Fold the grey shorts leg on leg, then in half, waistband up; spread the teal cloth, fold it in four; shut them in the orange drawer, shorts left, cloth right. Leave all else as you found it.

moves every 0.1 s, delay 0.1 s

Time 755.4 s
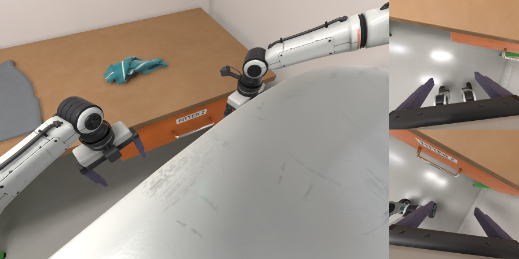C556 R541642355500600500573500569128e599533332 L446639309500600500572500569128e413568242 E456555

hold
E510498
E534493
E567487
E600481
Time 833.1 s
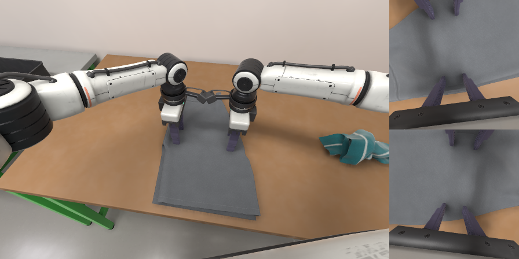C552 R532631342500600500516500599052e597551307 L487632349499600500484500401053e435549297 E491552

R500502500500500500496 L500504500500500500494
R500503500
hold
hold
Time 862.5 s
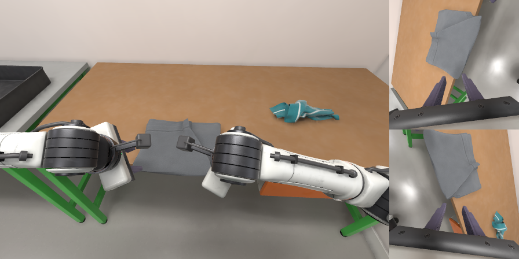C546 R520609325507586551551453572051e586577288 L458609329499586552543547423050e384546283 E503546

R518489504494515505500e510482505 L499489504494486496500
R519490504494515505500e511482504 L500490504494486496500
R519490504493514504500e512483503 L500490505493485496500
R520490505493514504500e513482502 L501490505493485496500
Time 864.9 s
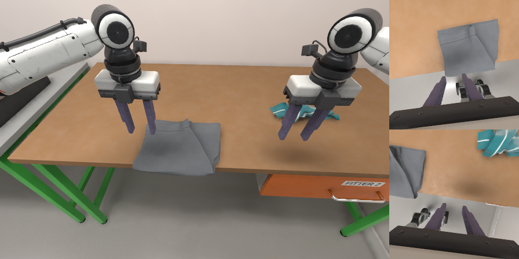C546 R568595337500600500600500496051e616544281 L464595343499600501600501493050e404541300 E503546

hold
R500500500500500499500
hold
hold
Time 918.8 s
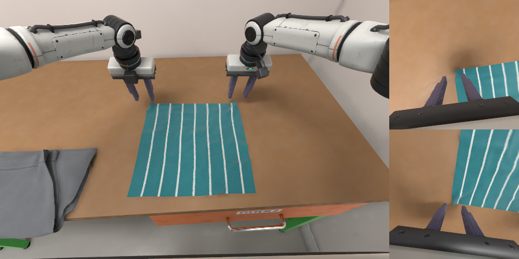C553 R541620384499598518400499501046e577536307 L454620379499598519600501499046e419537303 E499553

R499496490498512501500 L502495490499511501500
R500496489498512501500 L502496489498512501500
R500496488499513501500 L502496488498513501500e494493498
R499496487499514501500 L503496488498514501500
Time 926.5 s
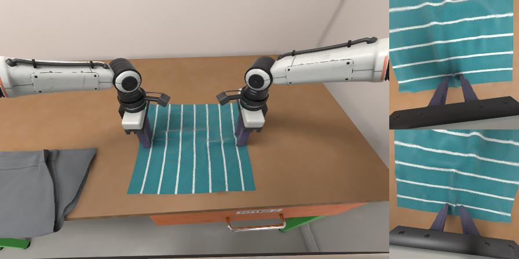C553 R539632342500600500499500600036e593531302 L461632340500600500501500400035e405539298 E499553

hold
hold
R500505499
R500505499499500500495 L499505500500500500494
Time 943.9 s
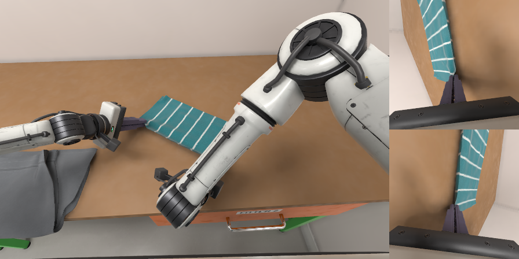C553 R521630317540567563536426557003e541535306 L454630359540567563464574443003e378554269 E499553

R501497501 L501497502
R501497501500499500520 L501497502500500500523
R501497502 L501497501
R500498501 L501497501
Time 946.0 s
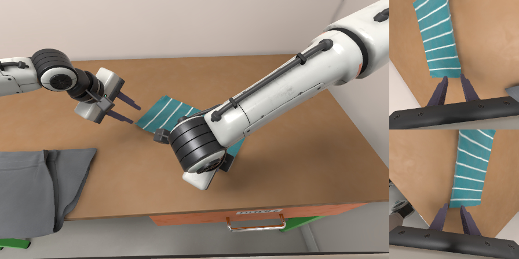C553 R517613312523590537546457578039e567520307 L451613354523590537454544423039e382535279 E499553

R502500509496486498500 L507500502497487495500
R501501510496485498500 L508501502497486495503
R501501512496485498500 L509501502496485495500
R500500513496485498504 L510500501496485495500
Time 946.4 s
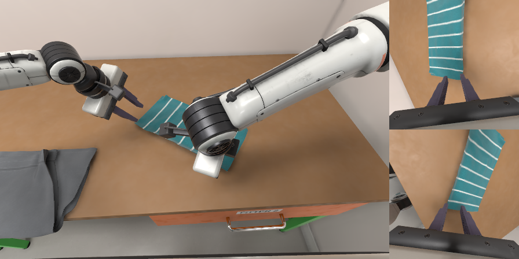C553 R518612316518592535532461587039e573519306 L454612355522591536469542414039e384535282 E499553

R499500514496484498500 L510500500496485495500
R499500515495484498505 L510500500497485495500
R499501517495484498500 L511500500497485495500
R498501518496484498500 L513500499496485494503e507499507
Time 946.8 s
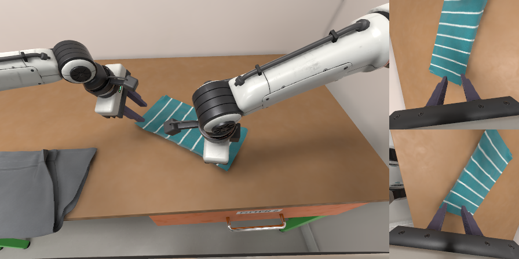C553 R518613322513594531506468594044e578518305 L459613355520591536496537407042e387536285 E499553

R498501518496484498500 L513501498496485494500e508498508
R497500519496484498500 L513501498496485495500
R497501520495484498500 L514501497496486495500
R497501520496484498503 L514500497497486495500
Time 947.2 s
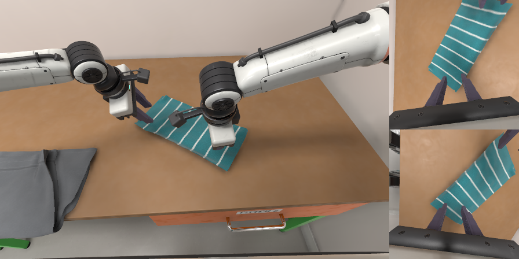C553 R517613329509596528485474595044e580519305 L463613354520591535517532407045e391536288 E499553

R497500521496485498500e497501501 L514501496497486495500
R496500521496485499500 L515501495496486495503
R495501521496485499500 L515501495496486495500
R495501521496486498500 L515501495497487495500
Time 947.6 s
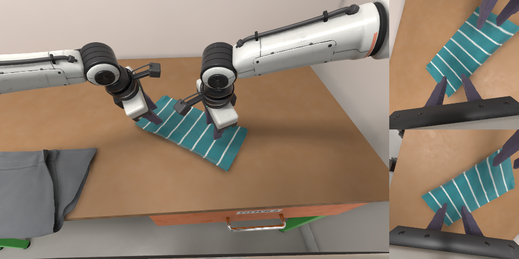C553 R515613339506597522460482590047e579521305 L471613353519592534542524412045e395537291 E499553

R496501521497486498500 L515501494497488495500
R496501521497487498500 L514501494497488496500
R496501521497488499500 L514501494497488496500
R495501521497488499503 L515501494497489496500
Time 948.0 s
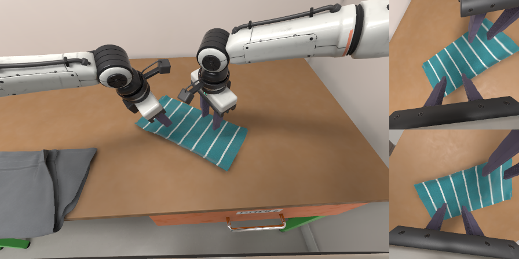C553 R514614347505598518444488582047e575525307 L476614350519592534558517420048e398539293 E499553

R495501519497489499500 L514501493497490496500
R495501519498489499504 L513501493498490496503
R496501519498489499500 L513502494498491497500
R496501519498490498500 L513502494498491497500
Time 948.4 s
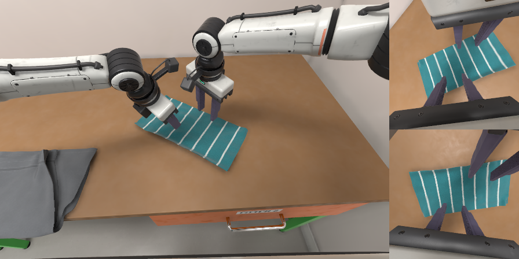C553 R511614357504599513429494570047e569529308 L483614347519592533572510432048e402541295 E499553

R496501519498491499500 L513501494498491497500e509499505
R495501518498491499500 L512501493498491497500
R496501518498491499500 L513501493498492497500
R495501517499492499500 L512502494498493497500
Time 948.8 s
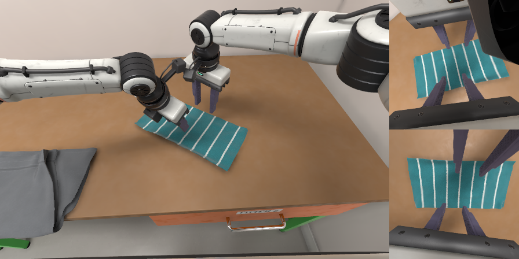C553 R509615365504600509419498559051e561533309 L489615345519593533581504442051e406541298 E499553

R497500511500495499500 L507501496498496498500
L502500499499498499500
hold
hold
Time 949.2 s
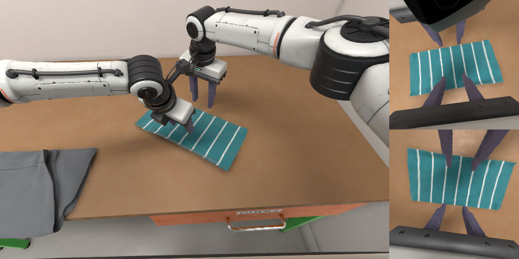C553 R508615369504600507415500552051e554536308 L492615343519593532585500448051e408542298 E499553

R500506500500500500500 L500505500
R500512500 L500511500
R499517499e496506500 L500516499
R499519499500499500500 L499518499
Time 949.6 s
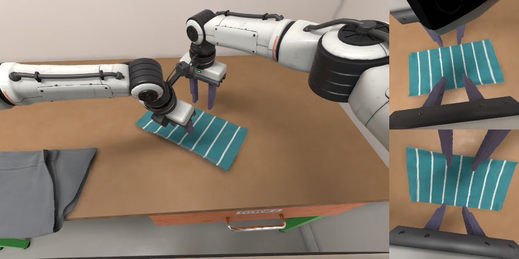C553 R508617370504600508415500552051e553537308 L492617343519593532586500448051e408543299 E499553

R498520499 L499518500500499500500
R498520499500499500500 L500518500
R499518499 L500516500
R500514500 L499513499
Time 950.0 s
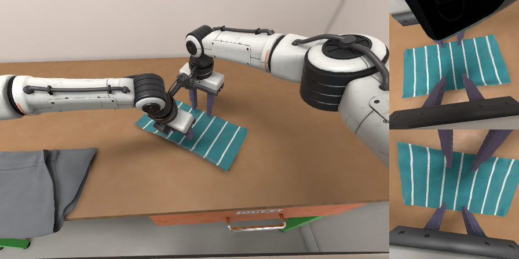C553 R507626369504600507414500551051e551541308 L492625343519593532586500449051e409548298 E499553

R499508500 L499507500
L500503500
hold
hold
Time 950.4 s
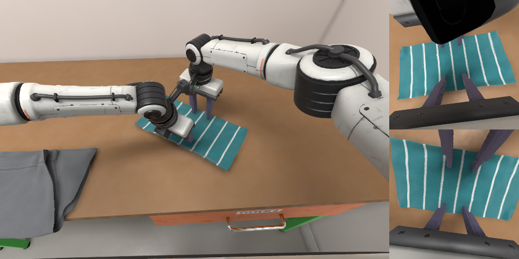C553 R507630369505600508414500551051e550544307 L492629343519593532586500449051e409550298 E499553

R500500500
R500502500 L500501500
R500503500 L500503500
R500504500 L500505500
R500504500 L500505500
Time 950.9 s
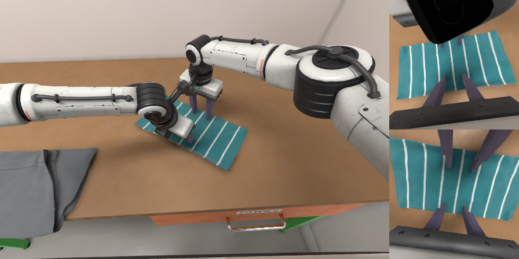C553 R507631369504600508414500551051e550544307 L492630343519593532586500449051e409550298 E499553

R500504500 L500505500
R500504500 L500505500
R500505500 L500506500
hold
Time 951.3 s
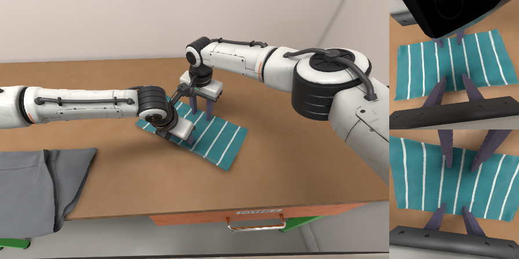C553 R507632369504600508414500551051e550545307 L492631343519593532586500449051e410551298 E499553

L499507500
L499506500
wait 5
R500505500500500500494 L499505500500499500494
hold
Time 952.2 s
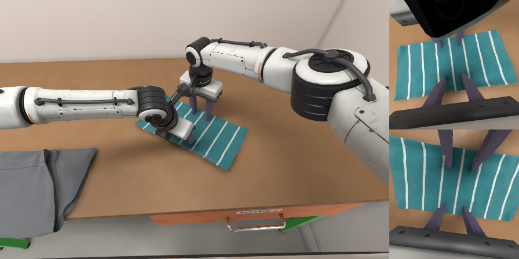C553 R507632370504600508414500551051e549546308 L492631343519593533586500449051e409551298 E499553

hold
L499506500
hold
hold
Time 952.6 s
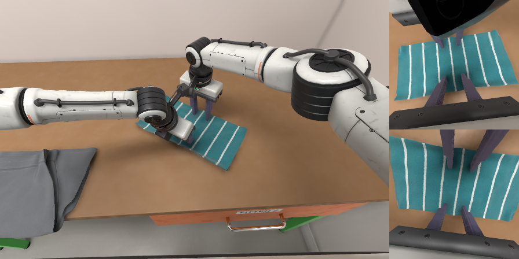C553 R507632369505600508414500551046e549545308 L492631343519592533586500449045e409551298 E499553

R500505500500500500495 L499506500499500501495
hold
hold
hold
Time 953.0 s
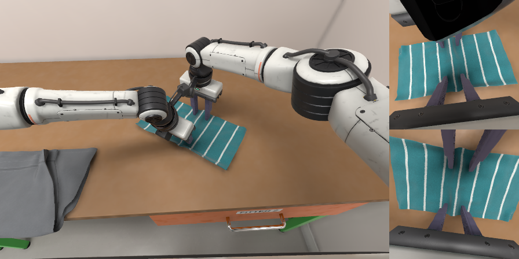C553 R507632369505600508414500551041e550545308 L492631343519592533586500449040e409551298 E499553

R500505500500500500494 L499505500499500500495
hold
L498506500
hold
R500505500499500500495 L499506500500500501494
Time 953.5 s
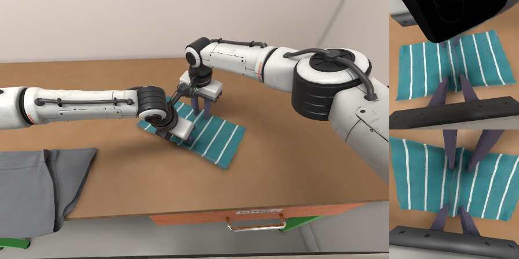C553 R507632369505600508414500551035e550545308 L492631343520592533586500449036e409551298 E499553

hold
L499506499
hold
R501506500500500500495 L499506499499500500495
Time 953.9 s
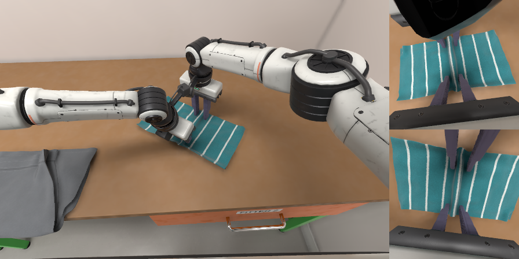C553 R507632369505600508414500551031e549546308 L492631343519592533586501449030e409551298 E499553

R501505500
L498506500
hold
R501505500500500500494 L498507500499500501495
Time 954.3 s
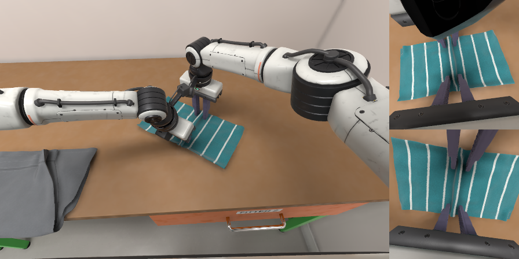C553 R507632369504600508414500551026e549545308 L492631343520592533586500449025e409552298 E499553

hold
L498506499
hold
R500505500500500500495 L498506500499499500494
hold
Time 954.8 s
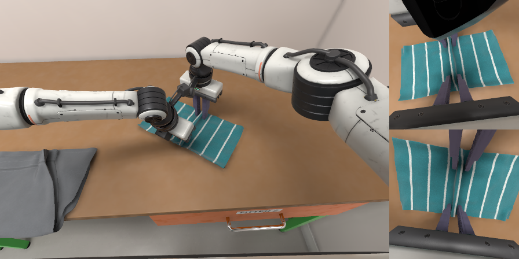C553 R507632369504600508414500551020e550545308 L492631343520592533586500449021e409552298 E499553

L498507500499500501500
hold
R500505500500499500494 L498506499499500501494
hold
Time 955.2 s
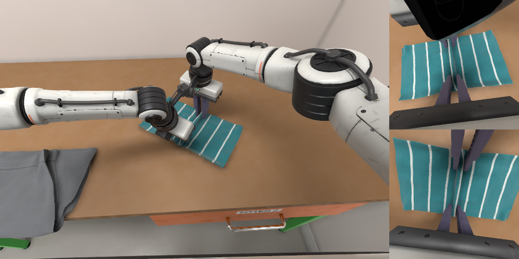C553 R507632369504600508414499551016e550545308 L492631343519592533586500449015e409552298 E499553

L498506500499499501494
L498506500499500501494
R500505500499500500494 L498507500499500500495
R500505500499500500494 L498507500499500500495
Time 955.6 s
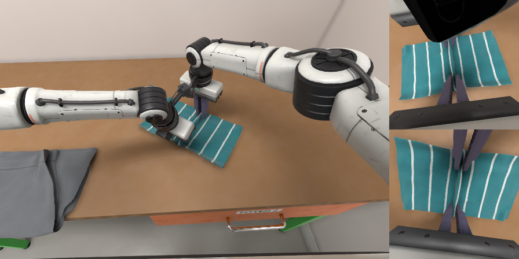C553 R507632369504600508414499550012e550545308 L492631343519592533586500449010e410552298 E499553

R500505500500500500495 L498506500500500501495
R500505500500500500495
R500505500500500500495 L498506500499499501500
hold
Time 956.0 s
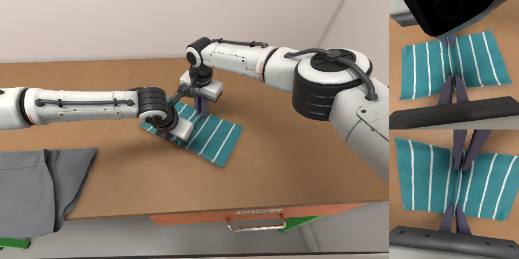C553 R507632369504600508414500550011e550545308 L492631343519592533586500449010e409552298 E499553

hold
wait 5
R500501500 L498502500
R500495500 L498496500
R500489500 L498490501
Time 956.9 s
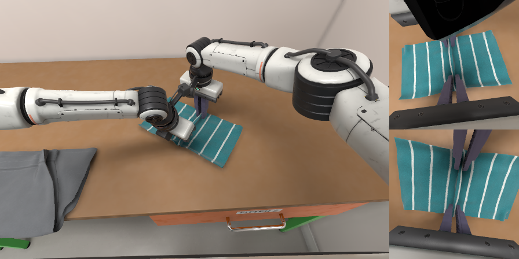C553 R507632369504600508414500551011e550545308 L492631343519593533586500449010e410552298 E499553

R500484500 L499484500
R500482500 L500482500
R501481501 L500482500
R500482500499500499500 L500482500
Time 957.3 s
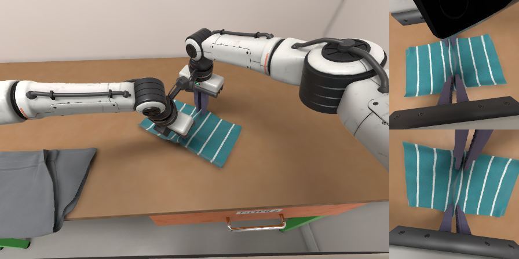C553 R507625369504600508414499550011e552542308 L492625343519593533586500450010e409549298 E499553

R500483500 L500483500
R499486499 L500486500499500500500
R500489500 L500489501
R500494500 L500494500
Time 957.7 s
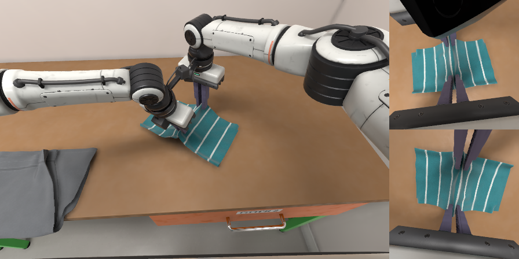C553 R507618369505600507414501550011e553538308 L492618343519593532586500449010e408545298 E499553

R500498500 L500498500
hold
hold
hold
R500505500 L500505500
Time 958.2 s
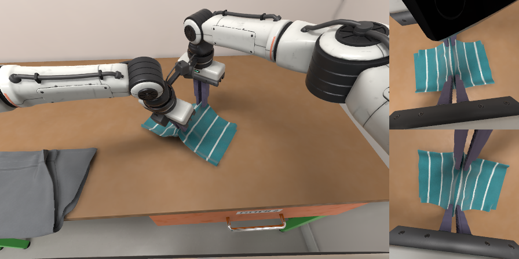C553 R507616369505600507414501550011e553537308 L492616343519593532586500449010e408544298 E499553

R500510500 L500509500
R500513500 L501512500e501504500
R500514500 L501514500501500500500e501504500
R500516500 L500515500e502506500
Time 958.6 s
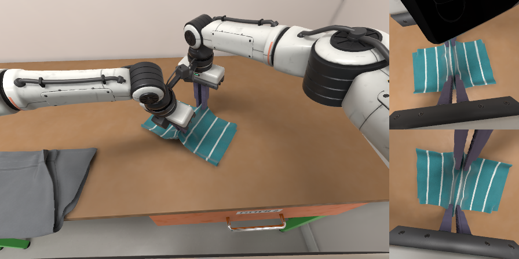C553 R507620369505600507414501550011e552539308 L492619343519593532586500449010e408546298 E499553

R500517500501500501500 L500516500e501509499
R501516500 L500516500e501508499
R501515500 L500515500e501507499
R500513500 L500512500e500506499
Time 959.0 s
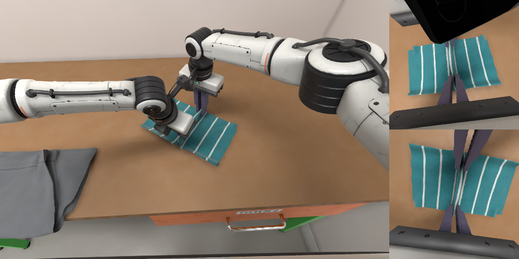C553 R507627369504600508414500550011e552543308 L492626343519593532586500449010e409549298 E499553

R499510500 L500510500e500506499
R500508500 L500506500e501503500
R501508500 L500504500500500500500
hold
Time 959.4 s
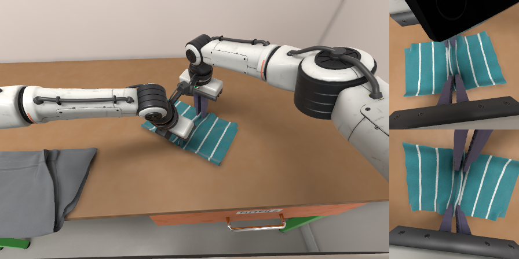C553 R507631369504600508414500550011e551545308 L492630343519593533586500450010e410551298 E499553

hold
hold
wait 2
R501500500 L500501500
L500502500
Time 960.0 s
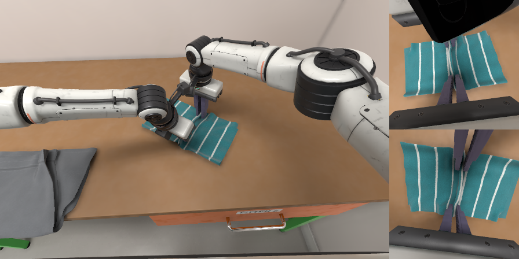C553 R507631369504600508414500550011e551545308 L492630343519593533586500450010e409551298 E499553

R500501501500500500510 L500502500500500500510
L500501500
R500500500500500500514 L500500499500500500515
hold
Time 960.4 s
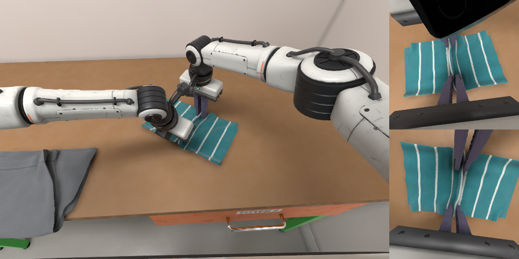C553 R507631369504600508414500550011e551545308 L492630343519592533586500450011e409551298 E499553

L500501501
R500501500 L500501501
R500501500500500500512 L501501500500500500512
hold
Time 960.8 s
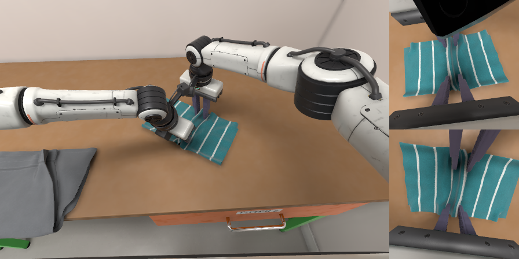C553 R507631369504600508414500550035e551545307 L492631343519592533586500450034e409551298 E499553

R500500500500500500513 L500501500500500500512
R500501500 L500502500
R500501500500500500512 L500502500500500500513
R500501500
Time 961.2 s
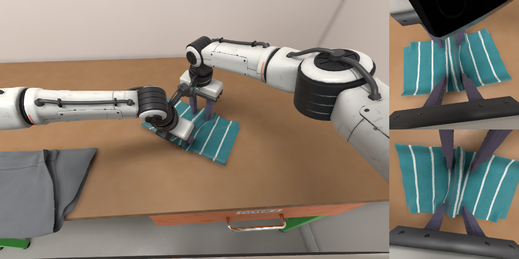C553 R507631369504600508414500550060e551545308 L492631343519592533586500450059e409552298 E499553

R500502500500500500512 L500502500499500500512
hold
hold
R500502500
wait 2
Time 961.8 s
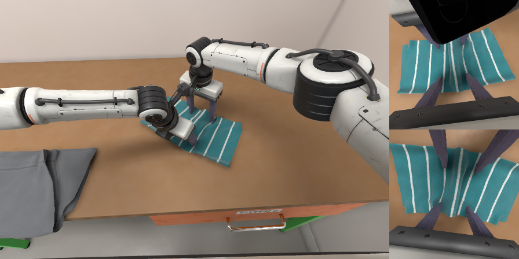C553 R507632369504600508414500550074e551546307 L492631343519593533586500450073e410552298 E499553

R500489501 L499490500
R500477501 L499478500
R500471501500500500500 L499473500
R501474499499501500492 L499475500500500500492
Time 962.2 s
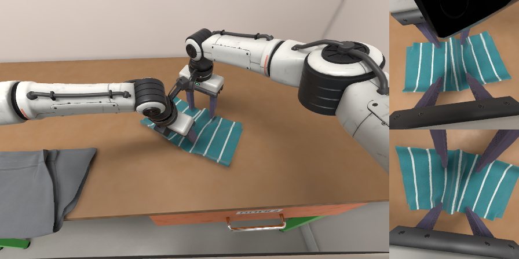C553 R507627369504600508414500550074e552543308 L492627343519593532586500450074e409549298 E499553

R504479498498504501500 L497480505500498500500
R511484497498507501480 L495484511500496500480
R524487493497510502500 L489487523501495500500
R534488489497513503467e542486500 L484488535501494500480e500490501
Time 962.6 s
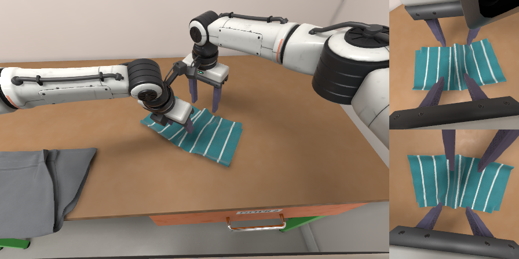C553 R510617368504600505418500557066e556538308 L490617346518593533588500453054e408545298 E499553

R541491487497514503500 L480491543501493500500
R541494486496513502489 L480493546501494500489
R534498488497512502500 L483498542500494500500
R525502492498510501492 L489502538500493500491
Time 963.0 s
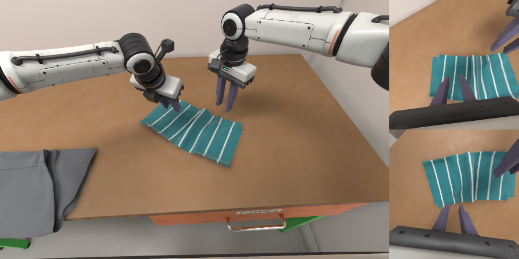C553 R527613362500600501431500572030e575533307 L481613365515592536592500461030e408543299 E499553

R519505494499508500500 L496505535501493500500
R515508494499507500492 L501507533501494500492
R513510495499506500500 L505509530501494500500
R510511496500505500495e506501499 L508511528501495500495
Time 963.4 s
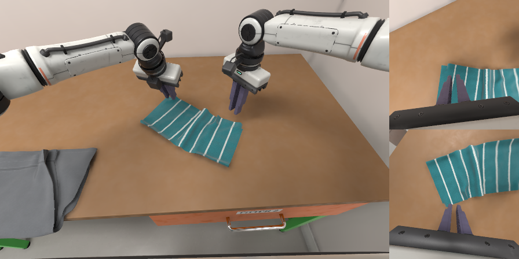C553 R535616360499600500440500580014e585534305 L480615379511592537596500470013e417545302 E499553

R508512497500505500500 L509512527501495500500e534504507
R506511497500505500500 L509511523501496500500
R504507498 L506506514
L502503504501499500500
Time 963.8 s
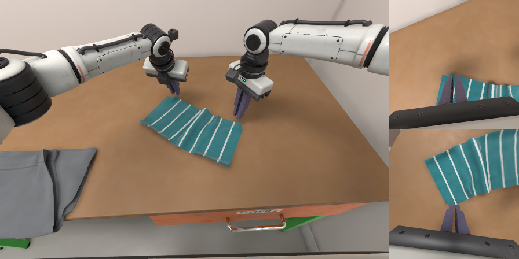C553 R539620358499600500446500584008e588535304 L483620390509592537597500476007e431547305 E499553

R499500500
hold
R500501500
R500504498 L500504501
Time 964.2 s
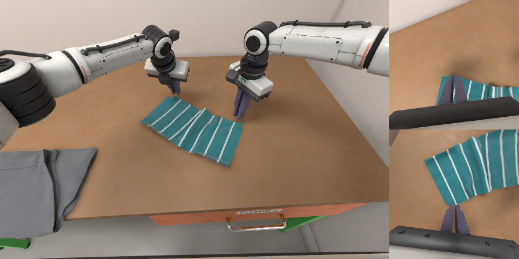C553 R539620358500600500446500584008e588535304 L483620390509592538597500477007e433547305 E499553

R499507495 L499507501
R499511493 L498510501
R498512493 L497511501
R498513493 L497512502
